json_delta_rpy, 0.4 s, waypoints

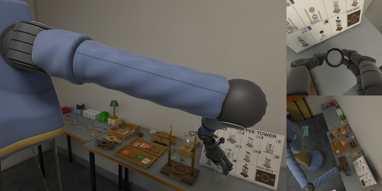R 838 -544 114, 50 -20 -84, -36 -93 0, 39, tips 0 -32 176, 15 29 178, -15 31 178. Base. Camera -111 -856 735, 70 67 -25, 70 -71 2

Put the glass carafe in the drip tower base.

{"arm": {"position": {"x": -114.3, "y": 63.9, "z": 53.6}, "rotation": {"roll": 0.3, "pitch": 0.5, "yaw": 7.7}, "grip": 0.16, "thumb": {"thumb_x": 0.0, "thumb_y": 11.9, "thumb_z": -3.1}, "index": {"index_x": 0.0, "index_y": -8.0, "index_z": -1.9}, "middle": {"middle_x": 0.0, "middle_y": -10.6, "middle_z": -2.5}}, "base": {"forward": 0.1, "left": 0.0, "turn_left": 0.0}}
